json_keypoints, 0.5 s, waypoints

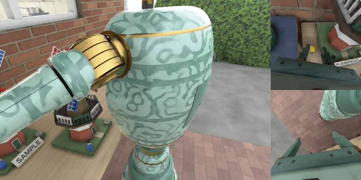R 132 -318 808, -1 1 -100, 0 100 1, 110. L 521 514 837, 71 -3 -71, -5 -100 -1, 42. Base. Camera -208 477 1402, 46 -72 -51, -85 -53 -1
{"right": {"points": [133.4, -319.0, 927.9, 132.3, -383.4, 807.6, 132.4, -253.4, 808.3]}, "left": {"points": [436.4, 517.8, 921.3, 519.9, 483.6, 836.4, 522.8, 545.3, 836.8]}, "base": [0.0, 0.0, 0.000]}

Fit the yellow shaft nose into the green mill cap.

{"right": {"points": [132.6, -319.0, 927.1, 131.9, -383.2, 806.7, 131.3, -253.2, 807.6]}, "left": {"points": [444.0, 520.7, 915.8, 525.3, 486.8, 828.6, 527.5, 548.5, 828.6]}, "base": [-0.1, -0.5, -0.001]}
